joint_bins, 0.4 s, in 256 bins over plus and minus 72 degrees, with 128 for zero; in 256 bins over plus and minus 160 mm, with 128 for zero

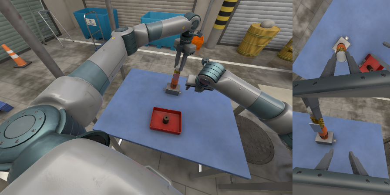R joints 73 13 -75 105 -135 93 67, 663 57 183, 53 15 -84, 27 -96 0, 58. L joints 91 25 -82 65 -93 97 -167, 754 201 230, 0 0 -100, -45 -89 0, 36. Torso joints 687. Base. Camera 121 43 648, 54 36 -76, 55 -84 0

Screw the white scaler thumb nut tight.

128 128 128 128 128 128 128 115 128 128 128 128 128 128 128 102 128 128 128 128
